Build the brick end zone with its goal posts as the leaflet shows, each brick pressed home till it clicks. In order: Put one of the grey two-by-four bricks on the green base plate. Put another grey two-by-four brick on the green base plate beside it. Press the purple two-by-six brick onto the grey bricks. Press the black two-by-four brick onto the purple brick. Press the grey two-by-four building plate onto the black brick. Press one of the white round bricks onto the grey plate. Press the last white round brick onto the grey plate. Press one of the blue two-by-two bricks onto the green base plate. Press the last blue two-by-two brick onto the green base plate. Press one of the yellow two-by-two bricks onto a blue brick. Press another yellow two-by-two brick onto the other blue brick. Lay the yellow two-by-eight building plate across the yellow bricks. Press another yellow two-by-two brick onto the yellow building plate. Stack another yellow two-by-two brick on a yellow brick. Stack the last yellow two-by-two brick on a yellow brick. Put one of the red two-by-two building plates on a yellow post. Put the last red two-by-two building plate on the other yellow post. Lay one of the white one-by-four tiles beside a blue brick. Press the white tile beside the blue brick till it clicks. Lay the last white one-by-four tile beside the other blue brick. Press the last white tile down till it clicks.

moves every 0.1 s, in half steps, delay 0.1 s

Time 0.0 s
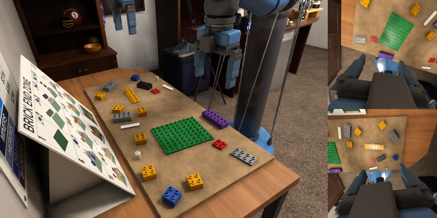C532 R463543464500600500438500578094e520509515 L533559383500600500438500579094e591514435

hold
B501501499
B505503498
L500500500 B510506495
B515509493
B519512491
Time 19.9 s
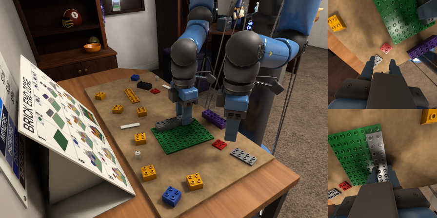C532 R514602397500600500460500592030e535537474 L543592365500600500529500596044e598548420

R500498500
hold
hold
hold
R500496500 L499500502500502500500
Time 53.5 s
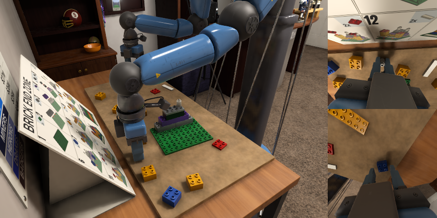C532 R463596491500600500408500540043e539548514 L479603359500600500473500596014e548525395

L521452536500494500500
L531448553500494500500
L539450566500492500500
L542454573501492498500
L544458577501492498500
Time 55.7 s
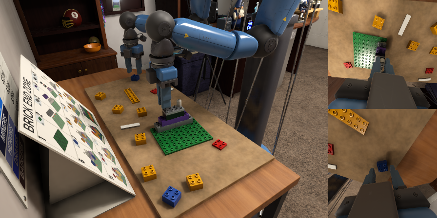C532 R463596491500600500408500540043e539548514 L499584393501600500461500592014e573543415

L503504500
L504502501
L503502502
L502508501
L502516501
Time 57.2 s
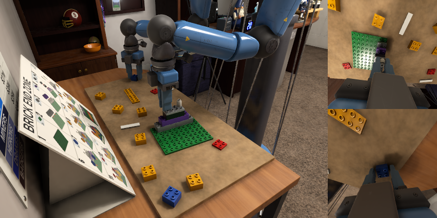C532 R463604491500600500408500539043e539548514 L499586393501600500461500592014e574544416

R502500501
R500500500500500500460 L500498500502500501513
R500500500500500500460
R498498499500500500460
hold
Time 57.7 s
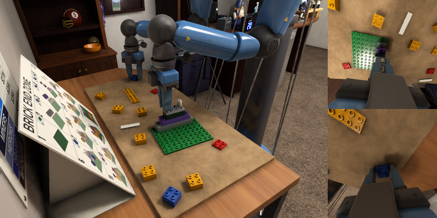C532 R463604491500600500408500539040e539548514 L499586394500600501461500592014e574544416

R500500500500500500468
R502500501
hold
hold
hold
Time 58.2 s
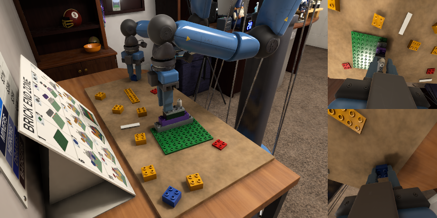C532 R463604491500600500408500539030e539548514 L499586394500600501461500592027e574544416

hold
R505478493500502500500 L501478498499500502500
R509458484500506500500 L505456493498498503500
R521448463500510500500 L514448473498494506500
R534448441500512500500 L528450449497492508500
R543452425500514500500 L541466427495490507500
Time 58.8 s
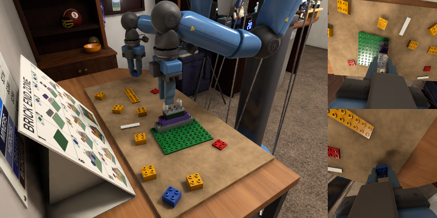C532 R466595486500600500410500544030e540548514 L501577390497600499458499591027e575544415

R547460416500516500500 L549486415497488505500
R547466411498518499500 L553502410500488500500
R548470409498518499500 L553510410501488496500
R548474409500516497500 L552512412502488494500
R548476409498516499500 L553514413502488494500
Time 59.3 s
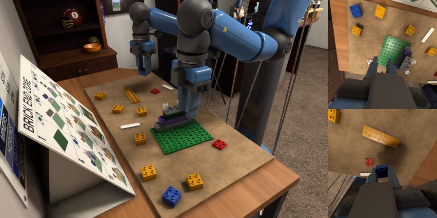C532 R479585462499600500418499558030e540548511 L515575366496600498449500586027e580545410

R548476409497516500500 L553518413502488494500
R550478408494516501500 L552518415502488494500
R549478405494516501500 L549518419502490497500
R550480408494516501500 L543518428501490498500
R550484408496518499500 L535518439498492499500
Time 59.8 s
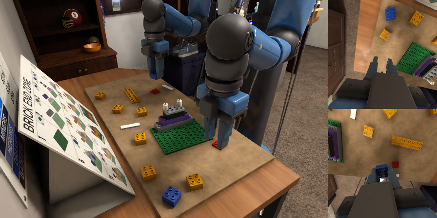C532 R493579437498600498428500569030e537547502 L529580343500600501440499580027e581543401

R550486408498518499500 L526516455498494499500
R550486408502516497500 L517512473
R551490409502516497500 L509508484
R551494409502516497500
R551498409502516497500
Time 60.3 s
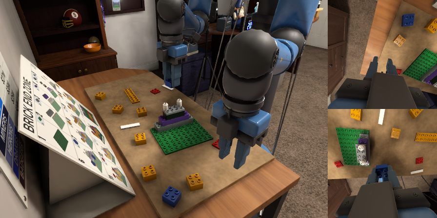C532 R505575414499600499439500579030e535542485 L534584334500600500437500577027e581542396

R551508409501516498500
R549520412500516500500
R542542422497516500500
R536562435497516500500 L500500500
R523572457498514499500
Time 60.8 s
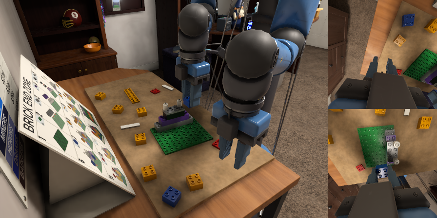C532 R519580390500600501452499588030e536533467 L535584334500600500437500577027e581542396

R510570478498512499500
R503556492497508500500
R500538500497504500500
R499526502
R499518502
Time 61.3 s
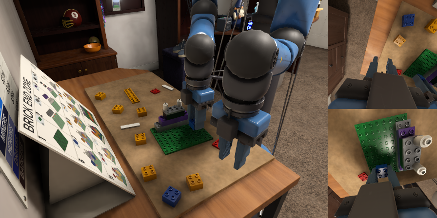C532 R522596384500600500461500592030e537529462 L534584334500600500437500577027e581542396

R500510500
R500506500
hold
hold
hold
R503506502
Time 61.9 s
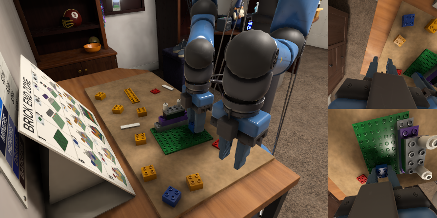C532 R522599384500600500461500592030e537529462 L534584334500600500437500577027e581542396

R505514503
R505512503
hold
R503502502
R503506502
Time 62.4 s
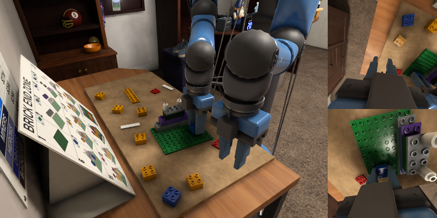C532 R523601384500600500461500592030e537529462 L534584334500600500437500577027e581542396

R502516501
R502526501
R502524501
hold
hold
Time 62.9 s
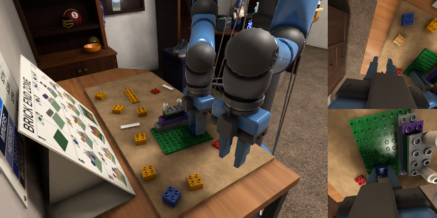C532 R523602384500600500461500592030e537528461 L535584334500600500437500577027e581542396

hold
R502512501
R502502501500500500513 L500502497
R502500501
R502498501
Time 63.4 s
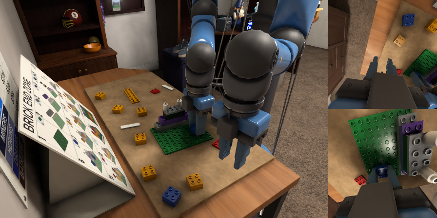C532 R523602384500600500461500592030e537529462 L535584334500600500437500577027e581542396

hold
hold
hold
R498496499 L496500499
R498476499 L481498496500496500500
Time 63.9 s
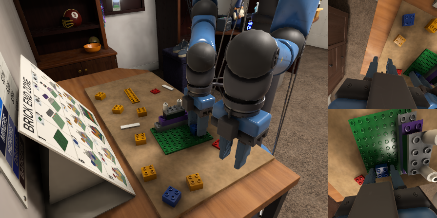C532 R524602384500600500461500592043e538530462 L535584334500600500437500577027e581542396

R498452499 L462496491500492500516
R495428504501502498500 L439500487500488500500
R486412510501504498500 L422510482499482502500
R467410523500504500500 L413518481499478502500
R449420535502504501500 L411524482500478500500
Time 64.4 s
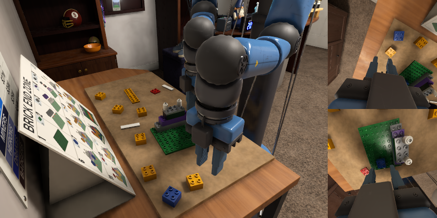C532 R522587385500600499462501593043e537531464 L522585331500600500430500571027e573537391

R428448547 L419530483500480500500
R412476556500504500500 L434534486499482502500
R409502561 L455534491499488502500
R410520559502504501500 L476530496499492502500
R413534559 L492520497
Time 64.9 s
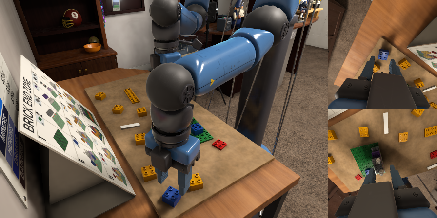C532 R502575398500600499465501594043e530534471 L503593327501600500419500558043e559526382

R417540557500504500500 L498510499
R427550549
R440556541502502501500
R459556527502502501500
R477550516
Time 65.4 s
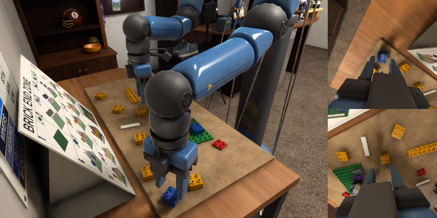C532 R481588412500600500468500595043e523537479 L501596326500600500417500556043e558525381

R490534508499502502500
R496520502
R500508500
hold
hold
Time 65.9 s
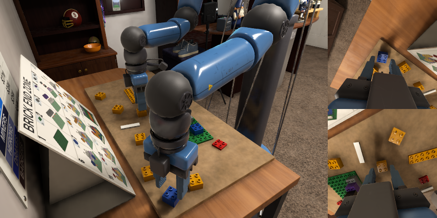C532 R477596414500600500469500595043e522537480 L501596326500600500417500556043e558525381

R500500500 L502516501
L502530501
L501530498
L501522498
L500514500
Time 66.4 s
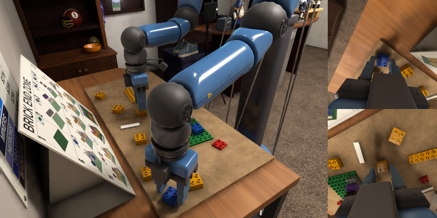C532 R477596414500600500469500595043e522537480 L502602326500600500417500556043e558524381

L500508500
L500504500
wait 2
L500500500500500500460
L500500500500500500460
L500498500500500500460
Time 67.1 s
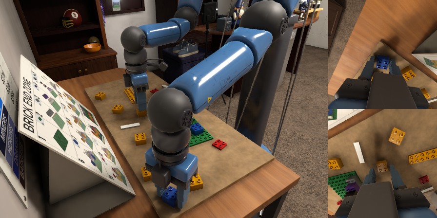C532 R477596414500600500469500595043e522537480 L502604326500600500417500556043e557523380

hold
L500500503
L500500503500500500466
hold
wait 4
L499480504500504500500
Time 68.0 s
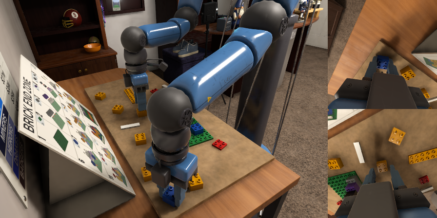C532 R477596414500600500469500595043e522537480 L502604326500600500417500556031e557524380

L501460513500510500500
L500450534500516500500
L499452560501522498500
L498462579501528498500
L498474591500530500500
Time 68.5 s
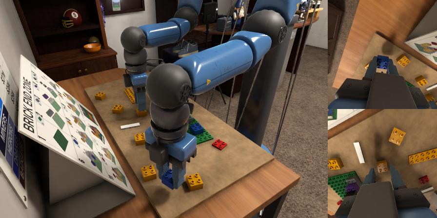C532 R477596414500600500469500595043e522537480 L501594333500600500425500566031e561530387

L499486597500530500500
L499494597501528498500
L499502597503528500500
L498508594502528501500
L498516584500526500500
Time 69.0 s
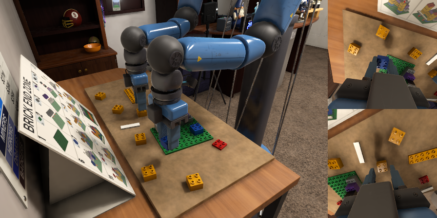C532 R477596414500600500469500595043e522537480 L501591359500600500445500584031e568539402

L498522567500522500500
L500526542500514500500
L501526520503506500500
L498522506
L500516500500500500500
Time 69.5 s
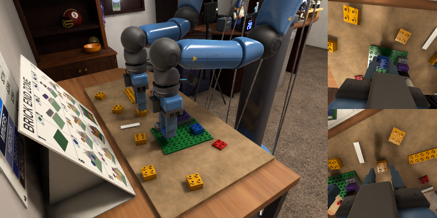C532 R477596414500600500469500595043e522537480 L501597375500600500460500592031e572542409

L500510500
L500504500
hold
L500500500
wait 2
L502506501
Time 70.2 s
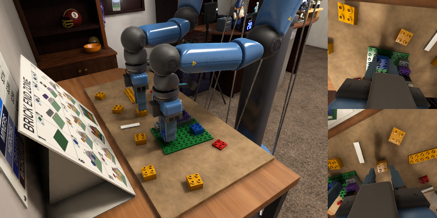C532 R477596414500600500469500595043e522537480 L500599375500600500460500592031e572542409

L503514502
L503512502500502500500
L503504502
hold
L503504502
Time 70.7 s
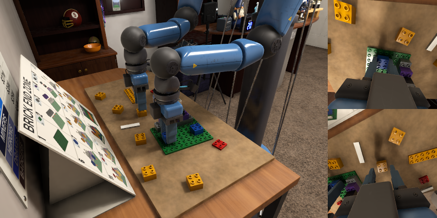C532 R477596414500600500469500595043e522537480 L501601375500600500461500592031e573543410

L503516502
L503526502
L503524502
hold
hold
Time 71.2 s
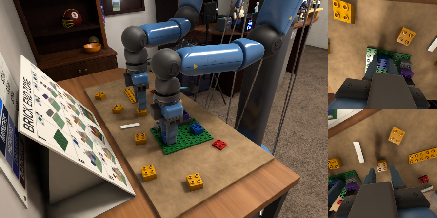C532 R478596414499600500469500595043e522537480 L501602375500600500461500592031e573542409

R498518499 L503512502
R501532498 L503502502
R501530498 L503500502
R500522500
R500514503
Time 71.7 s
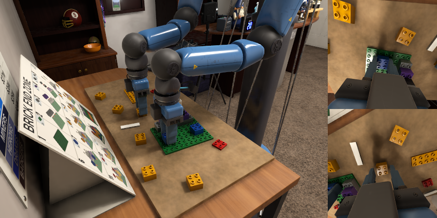C532 R477601414500600500469500595043e523537480 L501602375500600500461500592031e573543410

R500508500
R500504500
hold
R500500500500500500460 L500498500500500500513
R500500500500500500460
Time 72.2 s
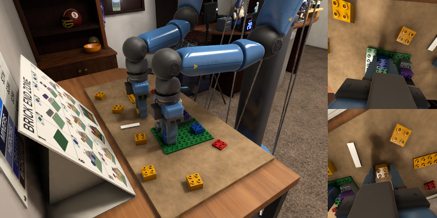C532 R477604414500600500469500595043e522537480 L501602375500600500461500592031e573543410

R502500501500500500460
hold
R500500500500500500460
L500500500
hold
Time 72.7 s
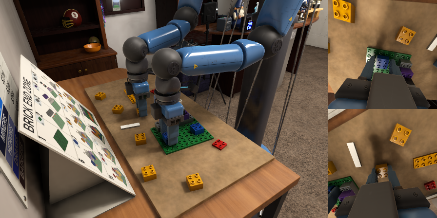C532 R477604414500600500469500595030e522537480 L501602375500600500461500592044e573543410

hold
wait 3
R503478500 L501476498
R505456496500498500500 L503452495
R514438490 L514440476
R526426484501498498500 L529436455
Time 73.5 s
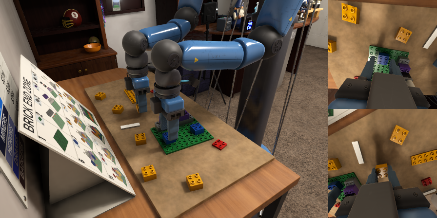C532 R478598413500600500468500595030e523537480 L502595374500600500461500592044e573543410

R543426474501496498500 L542446432501502498500
R555434463 L549464415
R565448455500498500500 L554478408500502500500
R570460452500496500500 L554484408
R574470449 L554488408500502500500
